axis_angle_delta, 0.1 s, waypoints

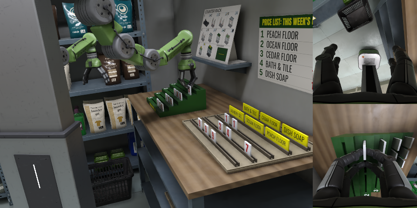R 544 -478 140, -1 -1 -100, -43 90 0, 1, tips 19 -9 146, 18 8 146, -18 5 146, -18 -6 145. L 639 102 167, 0 0 -100, 0 -100 0, 126, tips 18 74 147, 18 -74 147, -18 -74 147, -18 74 147. Base. Camera -852 -596 503, 93 20 -31, 18 -98 -9

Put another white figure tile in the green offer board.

right position: 0.0 0.0 -0.5; rotation: 0.22 0.97 -0.03 0.3; gripper: 0.0; thumb: 0.0 1.0 -0.5; index: 0.0 -1.6 -0.8; middle: 0.0 -1.3 -0.6; ring: 0.0 1.2 -0.6
left position: 0.0 0.1 0.0; rotation: -0.72 -0.69 0.05 0.1
base: 0.0 0.0 0.0
